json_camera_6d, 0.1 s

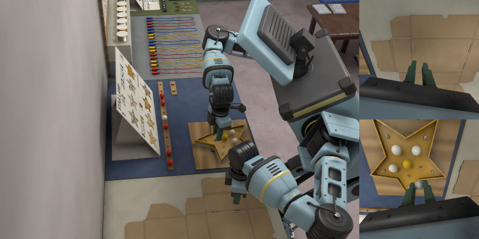R 148 63 1633, -3 74 67, 36 63 -69, 21. L 189 260 1375, -1 74 67, -13 66 -74, 16. Base. Camera 1222, 1 -74 -67
{"right": {"position": [0.148, 0.063, 1.633], "rotation": [0.933, -0.222, 0.283, 0.359, 0.632, -0.687], "gripper": 0.021}, "left": {"position": [0.189, 0.260, 1.375], "rotation": [0.992, 0.089, -0.090, -0.127, 0.662, -0.738], "gripper": 0.016}, "base": [0.000, 0.000, 0.000]}

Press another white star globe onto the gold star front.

{"right": {"position": [0.177, 0.077, 1.641], "rotation": [0.932, -0.230, 0.280, 0.361, 0.630, -0.687], "gripper": 0.010}, "left": {"position": [0.188, 0.260, 1.376], "rotation": [0.992, 0.090, -0.090, -0.127, 0.662, -0.739], "gripper": 0.016}, "base": [0.000, 0.000, 0.000]}
